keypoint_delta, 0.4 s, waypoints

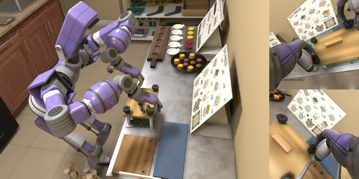R -8 805 775, 0 100 -2, 100 0 6, 43, tips 15 18 124, 24 76 126, 6 76 126, -10 40 66. L -86 806 973, 0 100 -1, -100 0 -5, 43, tips 15 -18 124, 24 -75 125, 6 -76 125, -10 -40 66. Base. Camera 936, -7 65 76, 99 10 0

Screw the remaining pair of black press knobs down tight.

R500500499501501486504500517t500500500m500500500r500500500 L499499499509501488495500516t500500500m500500500r500500500 B500500500
